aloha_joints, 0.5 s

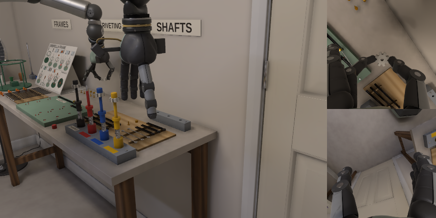R joints -39 133 22 112 -55 21 52, 483 -372 274, 0 0 -100, 0 100 0, 126, tips 0 -75 145, 23 74 147, 0 74 147, -23 74 147. L joints 97 64 -117 94 -71 -13 -82, 519 495 155, 10 24 -97, 93 -37 0, 25, tips 0 24 144, 23 -90 139, 0 -19 146, -23 -90 139. Torso joints 834. Base. Camera 325 -989 465, 30 90 -32, 94 -33 -4
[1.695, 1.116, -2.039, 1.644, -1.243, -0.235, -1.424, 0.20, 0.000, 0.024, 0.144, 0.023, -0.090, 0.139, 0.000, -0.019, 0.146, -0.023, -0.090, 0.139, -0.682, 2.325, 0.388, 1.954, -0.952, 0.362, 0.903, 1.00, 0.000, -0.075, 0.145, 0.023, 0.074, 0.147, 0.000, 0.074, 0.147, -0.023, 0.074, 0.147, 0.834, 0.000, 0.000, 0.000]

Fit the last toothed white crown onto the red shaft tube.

[1.899, 0.957, -2.148, 1.950, -1.369, -0.148, -0.955, 0.08, 0.000, 0.012, 0.141, 0.023, -0.084, 0.142, 0.000, -0.002, 0.140, -0.023, -0.078, 0.145, -0.683, 2.325, 0.387, 1.954, -0.951, 0.360, 0.903, 1.00, 0.000, -0.075, 0.145, 0.023, 0.074, 0.147, 0.000, 0.074, 0.147, -0.023, 0.074, 0.147, 0.835, 0.000, 0.000, 0.000]
